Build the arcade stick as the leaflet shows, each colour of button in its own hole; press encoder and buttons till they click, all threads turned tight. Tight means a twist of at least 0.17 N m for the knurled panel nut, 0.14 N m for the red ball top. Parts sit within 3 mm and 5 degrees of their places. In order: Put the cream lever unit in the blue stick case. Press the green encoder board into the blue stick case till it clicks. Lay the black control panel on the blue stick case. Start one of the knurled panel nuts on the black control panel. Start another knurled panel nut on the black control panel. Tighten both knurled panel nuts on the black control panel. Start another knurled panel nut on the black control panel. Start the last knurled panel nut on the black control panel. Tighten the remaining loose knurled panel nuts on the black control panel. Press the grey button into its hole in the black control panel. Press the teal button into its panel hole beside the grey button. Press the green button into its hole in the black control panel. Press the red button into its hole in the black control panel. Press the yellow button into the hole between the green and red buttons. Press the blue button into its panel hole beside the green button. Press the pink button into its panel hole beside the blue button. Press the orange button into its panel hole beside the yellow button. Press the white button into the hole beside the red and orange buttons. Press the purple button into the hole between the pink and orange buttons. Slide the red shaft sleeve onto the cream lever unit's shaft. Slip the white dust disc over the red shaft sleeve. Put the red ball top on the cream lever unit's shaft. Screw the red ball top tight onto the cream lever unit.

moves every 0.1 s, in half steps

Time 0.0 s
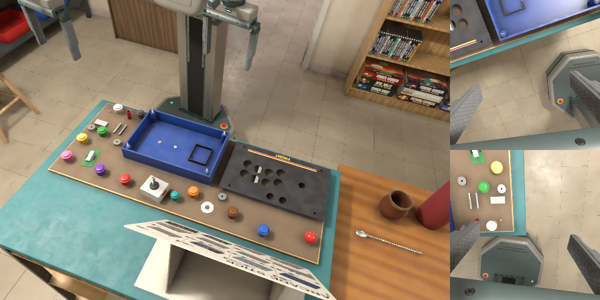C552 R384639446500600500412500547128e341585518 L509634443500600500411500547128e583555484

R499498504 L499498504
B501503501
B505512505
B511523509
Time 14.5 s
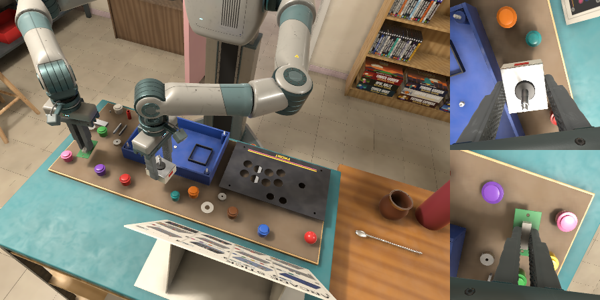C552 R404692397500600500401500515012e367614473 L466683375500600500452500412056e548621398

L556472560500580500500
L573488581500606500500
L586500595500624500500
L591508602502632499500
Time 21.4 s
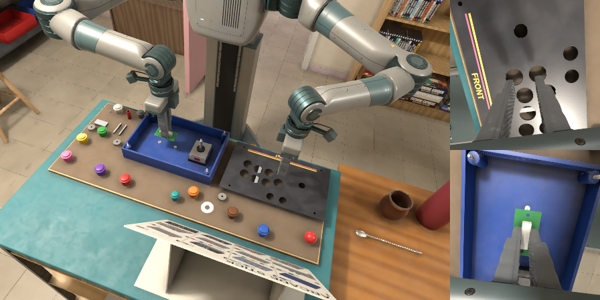C552 R464688414500600500530500595012e389615453 L557689385501600500470500405030e633620423

R500508502 L498510501
R500518502 L498524500
R499536504 L500544500
R499548504 L502556500
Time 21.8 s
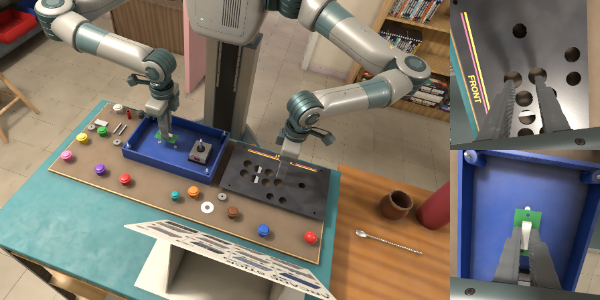C552 R464691414500600500530500595012e389616453 L557694384501600500470500405030e633622423

R499548504 L500554500
R500540502 L500544502
R500528502 L500530502
R500520502 L500518502
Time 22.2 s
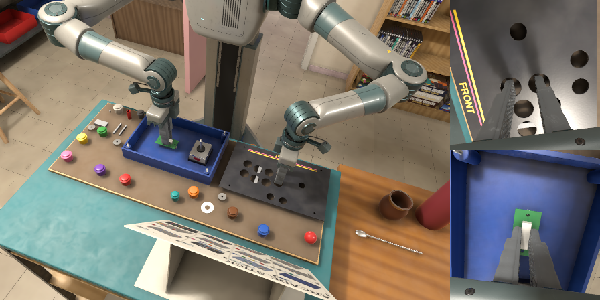C552 R464697414500600500530500595012e389621453 L557700384501600500470500405030e632625423

R500518502 L500510502
R499520504 L500502502500500500470
R497522503e504508499
R497520503
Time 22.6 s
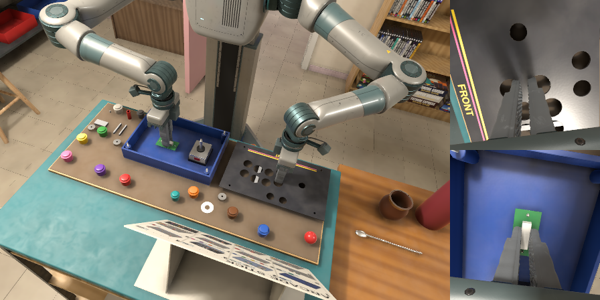C552 R464700413500600500530500595012e389622453 L558702384501600500470500405010e632626423

R497522503 L498496501
L498494501
R497512503 L498486501
R497504503 L498476501
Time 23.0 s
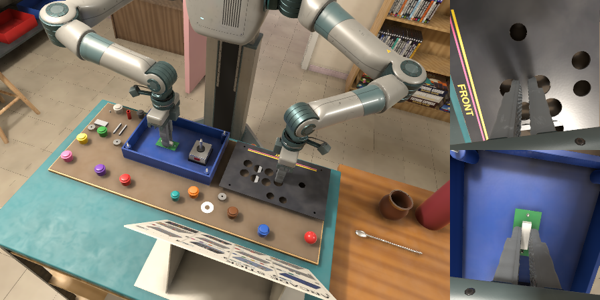C552 R464700413500600500530500595012e389621453 L558701384501600500470500405010e632625423

R497498503 L498454500
R497494503 L498438501
R499492504 L500434502
L499444504
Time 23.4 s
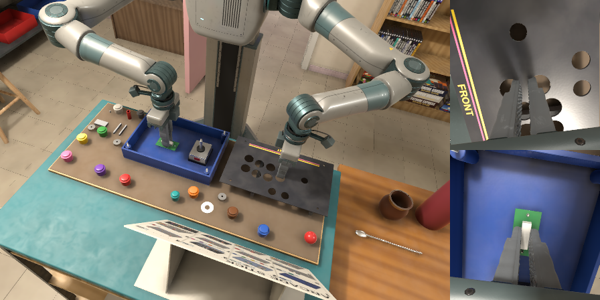C552 R464700413500600500530500595012e389621453 L558693384501600500470500405010e633623423

L499462504
hold
hold
hold
hold
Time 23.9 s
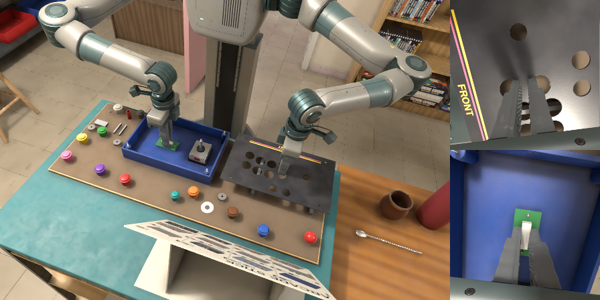C552 R464700413500600500530500595012e389621453 L558690384501600500470500405010e633621423

R499496504500500500512 L497484503
L493474504
R497492503 L480458508
R497484503 L462448514
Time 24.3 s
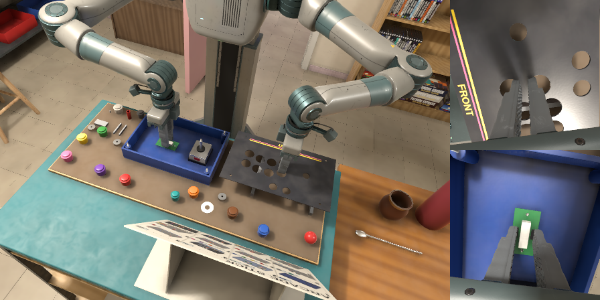C552 R464699414500600500530500595024e389621453 L557688384501600500470500405010e632620423

R491466502500498500500 L438446520e457484463
R483450504500492500508 L417448528e443484454
R458444511500478500500 L399458534e429490446
R430446518500464500500 L390466538e419496444
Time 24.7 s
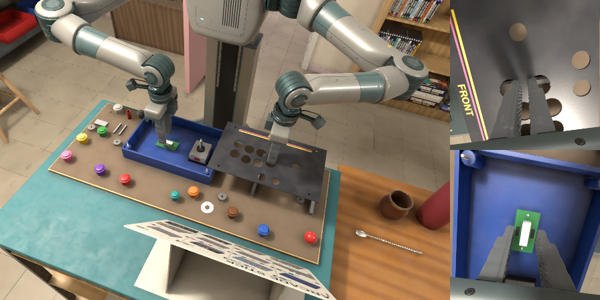C552 R462693414500600500526500596032e387617454 L546680388501600500470500405010e625618416

R398458523500446500500 L386476539e411502444
R376470528500434500500 L384482538e406506447
R361484531500428500500 L384486540e401502448
R357490532500424500500 L384490540
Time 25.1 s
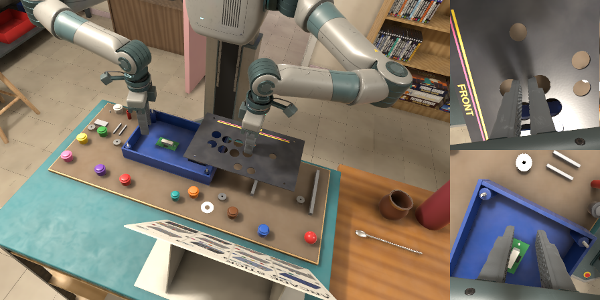C552 R447688417500600500500500600032e374612465 L530678393501600500470500405010e610618408

R355498531502424500500 L384490540
R355498531502422500500 L384488538
R355504531501422502500e429494598 L384488538
R357506532500424502500e436490598 L384490538
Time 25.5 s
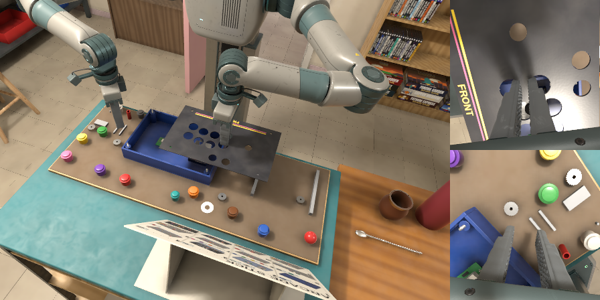C552 R421688422501600500454500589032e360612481 L509677399501600500470500405010e593618401

R363512531500426502500 L384492538
R374518530500432500500 L385496541
R402522524500446500500 L388498539
R433524515500462502500 L390502538
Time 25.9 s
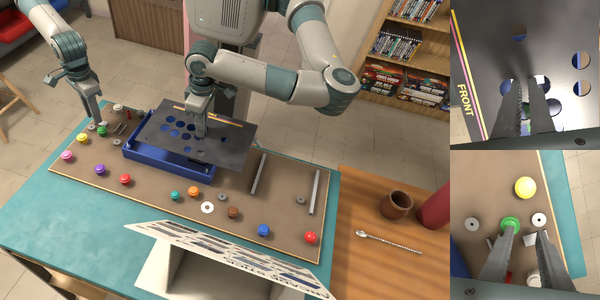C552 R403690426501600500427501568032e352612496 L493676405501600500470500405010e574619397

R465518510 L404508533
L422512527
L448516519
L471518511
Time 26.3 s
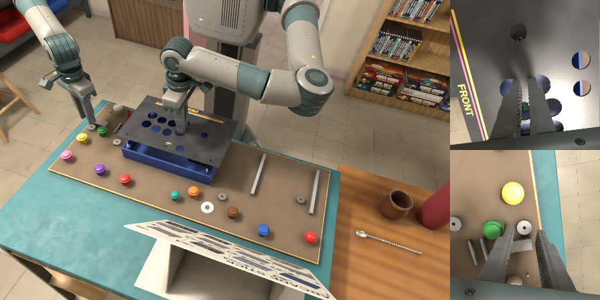C552 R396693428500600500419500558032e351613499 L477679410501600500470501405010e560621397

R502498500500500500500 L488512507
L497506505500500502500
hold
hold
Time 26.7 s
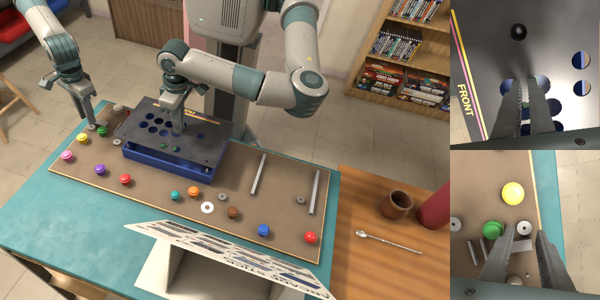C552 R396693428500600500419500558032e351613499 L475681411501600500470500405010e558622397

L502496500
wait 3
R504496501 L504494501
R506496501 L506494499
hold
hold
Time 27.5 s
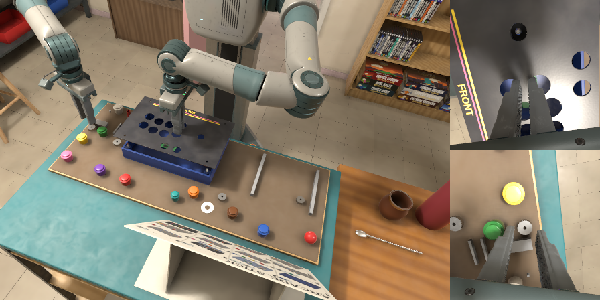C552 R396693428500600500419500558032e351613499 L475681410501600500470500405010e558622397

hold
hold
L503508503
L503520503
L503534503
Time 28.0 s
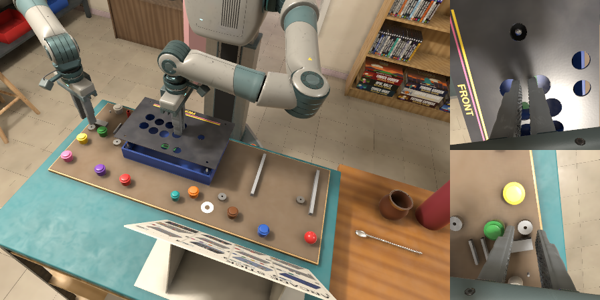C552 R396693428500600500419500558032e351613499 L475682410501600500470500405010e559623397

L503540503
L501536502
L501526502
L502520500
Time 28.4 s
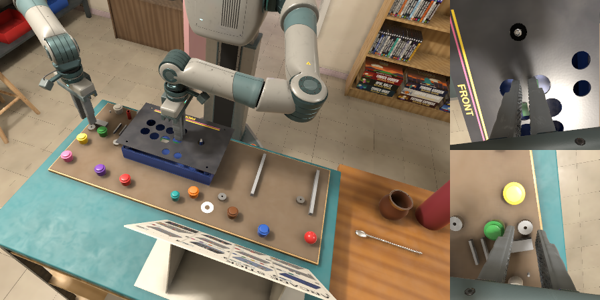C552 R396693428500600500419500558032e351613499 L475688410501600500470500405010e559627398

L503522503
L503522503
L504518501
L502510500
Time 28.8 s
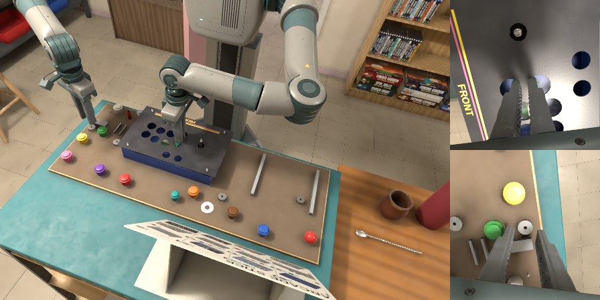C552 R396693428500600500419500558032e351613499 L475692411501600500470500405010e559629398

hold
hold
R502508500 L501500502500500500520
R502520500 L501496502
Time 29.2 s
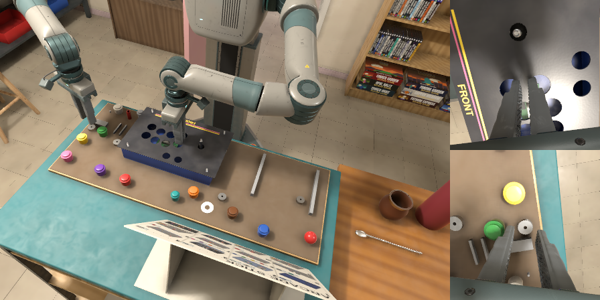C552 R396693428500600500419500558032e351613499 L475693410501600500470500405012e559629398

R502536500 L501490502
R501546502 L504480501
R501544502 L507470497500492500500
R501538502 L513464489500482500508
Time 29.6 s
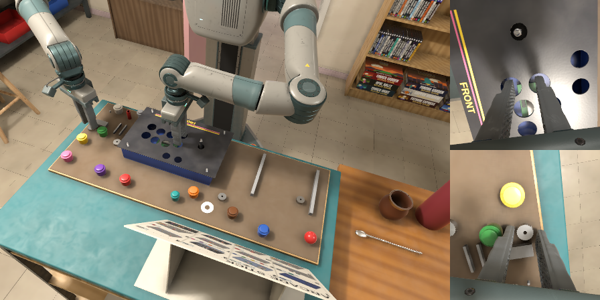C552 R396699428500600500419500558032e351616498 L475691411501600500470500405030e559628398

R502524500 L525464471500454500500
R504518501 L542466452500426500500
L557472435500398500500
R504502501500500500484 L565478425500382500500
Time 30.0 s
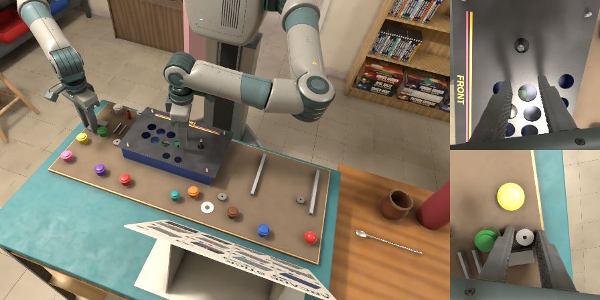C552 R396703428500600500419500558032e352618498 L480685404501600500503500400038e565626398

L571484418498372500500
R501496502 L573488417498370500500
L573490417498368500500
R501494502 L573492417500368500500
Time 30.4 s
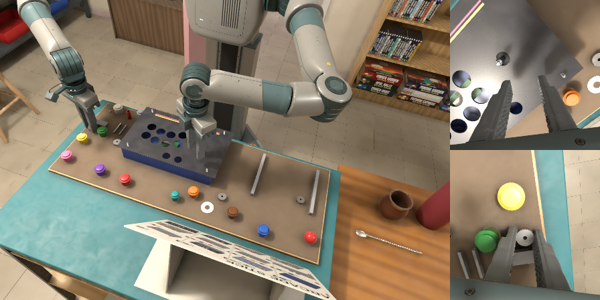C552 R396703428500600500419500558024e352618498 L491683391501600501567500426038e575625398

R502490500500500502490 L573496417500368500500
R502480500 L571498416498368500500
R502462500 L571506416498368500500
R501446502500500500500 L569514418498372500500e535502508
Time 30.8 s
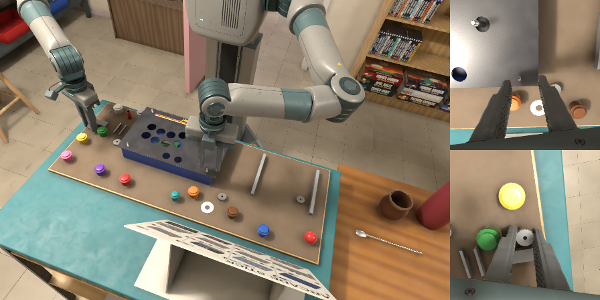C552 R396701427500600500419500558024e351617498 L502683377500600501599500490038e584626400

R501440502 L562528430498388500500e529510509
R501446502 L551542442498408500500
R501462502 L535548463498438500500
L522546476500462500500
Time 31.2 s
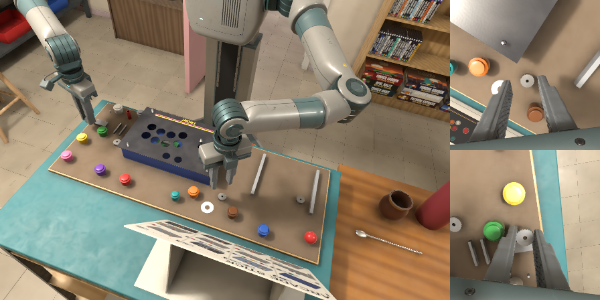C552 R396693428500600500419500558024e351613499 L511689367500600501590500543038e588628401

L511532490500482500500
hold
hold
hold
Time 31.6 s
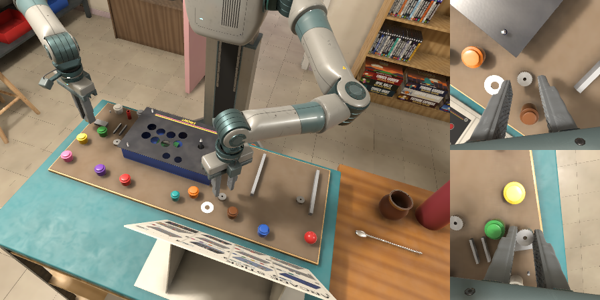C552 R396692428500600500419500558024e351613499 L512693365500600501586500551038e589631402

hold
hold
hold
R500498500
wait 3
R517494506500486500500 L502514500
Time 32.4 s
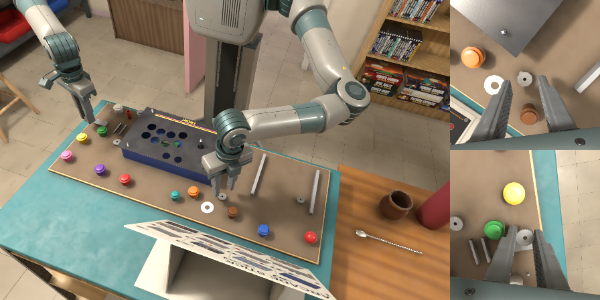C552 R396692427500600500419500558024e351613499 L512693365500600501586500550038e589631402

R536486513500468500500 L502532500
R571472521500438500500 L502546500
R602462528500410500500e521478456 L502550500
R626454534500390500500 L502540500
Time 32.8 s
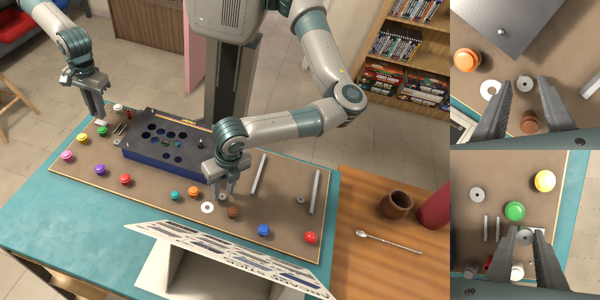C552 R407688430500600499404500527024e352611496 L512700365500600501586500550038e588634402

R635450538500380500500 L502528500
R641448540502376500500 L501516502
R641448540502376500500 L501506502500500500478
R639450539502378500500e558470413
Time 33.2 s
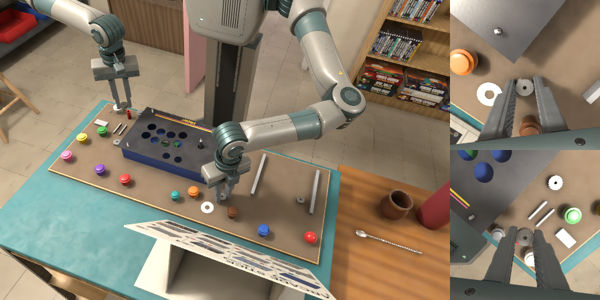C552 R429680436499600499408499461024e358607485 L512703365500600501586500550024e588636403

R633452538502384499500e564470412
R610460532502402499500e556476427
R583468524500426498500e544482447 L500496502
R550484516500456498500 L500490502
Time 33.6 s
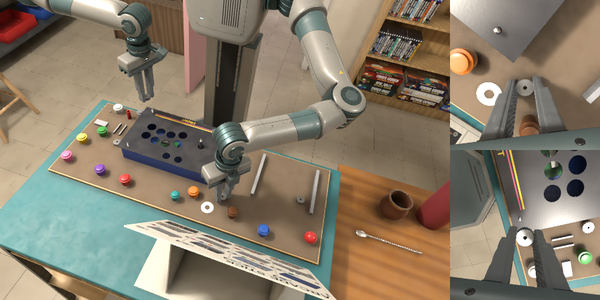C552 R446674440500600500440500420024e367602472 L512703365500600501586500550024e588635403

L500478502498500500490
L497458503498496500500
L496438509500490500500
L485416519500474500500
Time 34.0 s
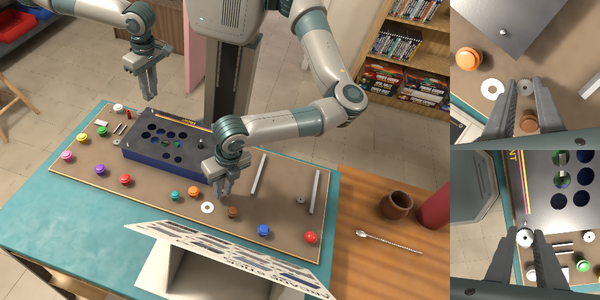C552 R448674441500600500444500417024e369602471 L512698365500600500585500552024e588633402

L477402529500458500500
L465400543500436500500
L456408553500420500500
L453420559502412499500e464472487
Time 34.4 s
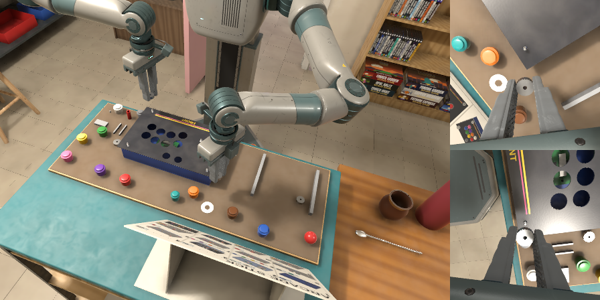C552 R448674441500600500444500417024e369602471 L506682372499600500562501579024e586628401

L453434559502412499500e464456485
L459448550502424500500e472456487
L468464540500440500500e480468491
L481478526500462500500e481490495
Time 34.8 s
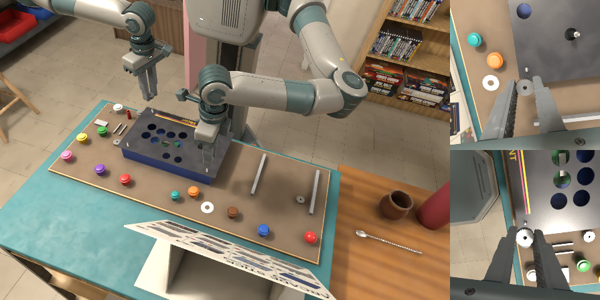C552 R448674441500600500444500417024e369602471 L500674379500600500526500597024e582622399

L490488514e490494498
Le496498499
hold
hold
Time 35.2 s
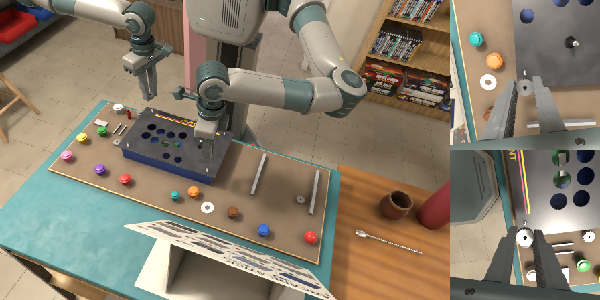C552 R448674441500600500444500417024e369602471 L499673380500600500520500598024e581621399

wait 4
L500498502
hold
hold
R500508502 L500508502
R501520502 L500520502
R501542502 L499542504
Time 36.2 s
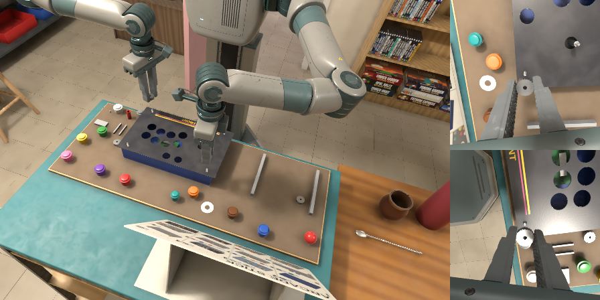C552 R448675441500600500444500417024e369603471 L499675380500600500521500598024e581621399

R501556502 L500558502
R500560502 L500560502
R500554502 L500554502
R501542502 L501540502
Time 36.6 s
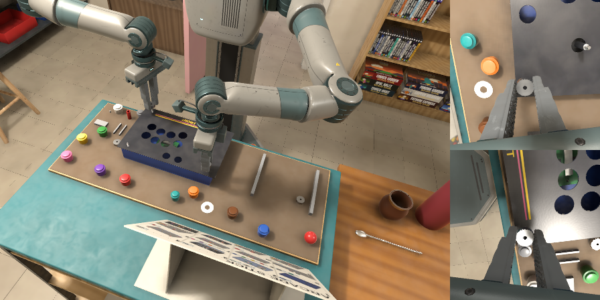C552 R448685440500600500444501417024e369609470 L499684380500600500521500598024e581626399

R501532502 L501530502
R501524504 L501522502
R500518502498506500500 L501518502500506500500
R500510502500544500500e500506500 L500512502500544500500
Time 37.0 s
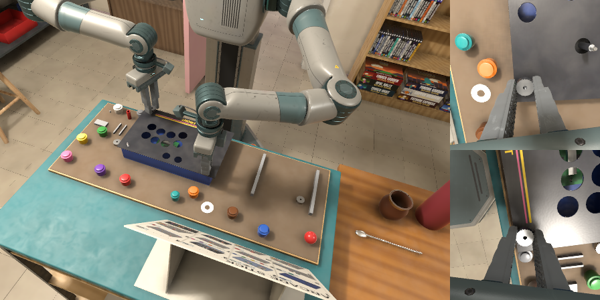C552 R448689441500600500443500418024e369612470 L499689380500600500522500597024e581629400

R501504502500588500500 L500506502500590500500
R501500502500624500500 L499502504500626500500
R501500502500640500500 L499502504500642500500
R501500502500646500500 L499502504500648500500
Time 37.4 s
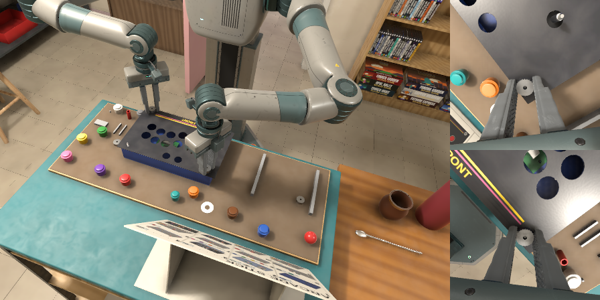C552 R448689441500600500405500469024e369614470 L499689380500600500576500565024e581627400

R501500502500648500500e500512500 L499502504500650500500
R501500502500650500500 L500502502500652500500
R501500502500650500500 L500502502500652500500
R501500502500650500500 L500502502500652500500
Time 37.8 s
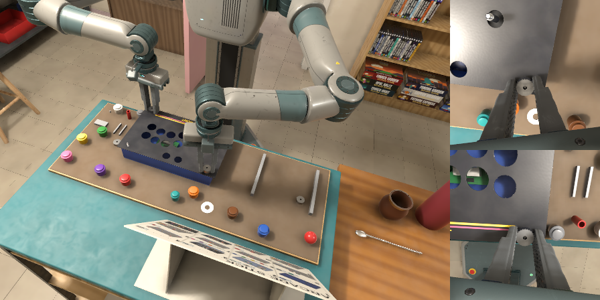C552 R448689441500600500412500548024e369616470 L499689380500600500599500488024e582625399

R501500502500650500500 L500502502500650500500
R501500502500650498500 L500502502500650500500
R501500502500650498500e499514504 L500502502500652500500
R501500502500650500500 L500502502500652500500
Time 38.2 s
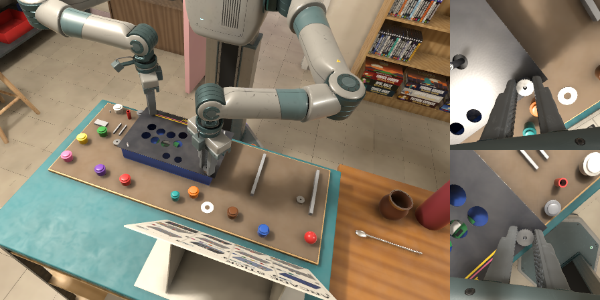C552 R448689441500600500475500597024e369619471 L499689380500600500559500419024e582624399

R501500502500648500500 L500502502500652500500
R501500502500648500500 L499502504500652500500
R501500502500650500500 L499502504500652500500
R501500502500650500500e497516503 L499502504500652500500
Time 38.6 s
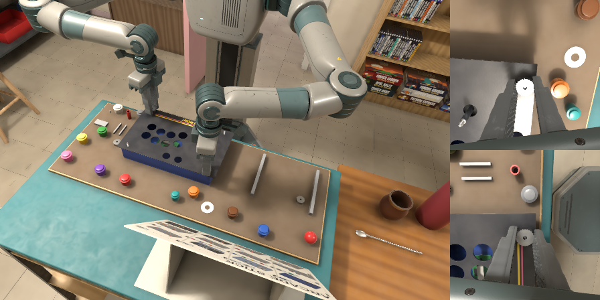C552 R448689441500600500554500584024e369621471 L499689380500600500481500402024e582622399

R501500502500650500500 L499502504500650500500
R501500502500650500500 L499502504500650500500
R501500502500650500500 L499502504500650500500e497484497
R501500502500648500500 L499502504500652500500
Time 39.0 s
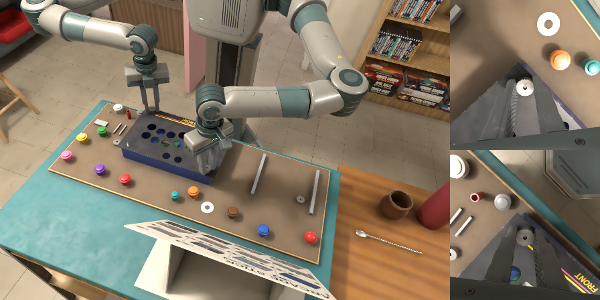C552 R448689441500600500598500518024e369624471 L499689380500600499415500447024e582620399

R501500502500648500500 L499502504500652500500
R501500502500648500500e501520504 L499502504500652500500
R501500502500650500500 L499502504500652500500
R501500502500650500500 L499502504500652500500
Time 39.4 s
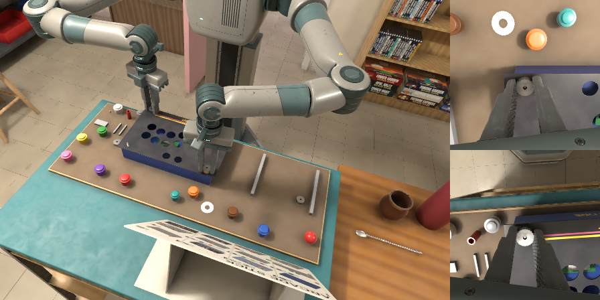C552 R448689441500600500586500450024e370627472 L499689380500600500401500516024e582617398

R501502502500650500500e503520503 L499502504500652500500
R501502502500650500500 L499502504500650500500
R501502502500642500500 L499502504500644500500
R501502502500604500500 L499502504500606500500
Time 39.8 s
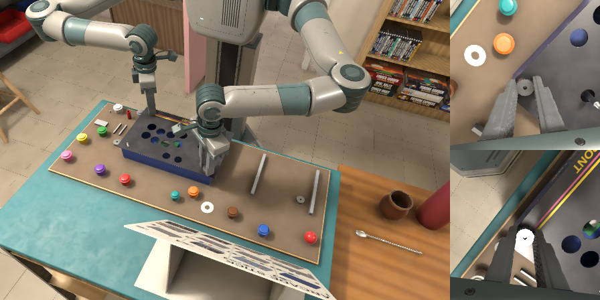C552 R448689441500600500514500401024e370630472 L499689380500600500452500588024e582616398

R501500502500560500500
L499502504500526500500
hold
hold
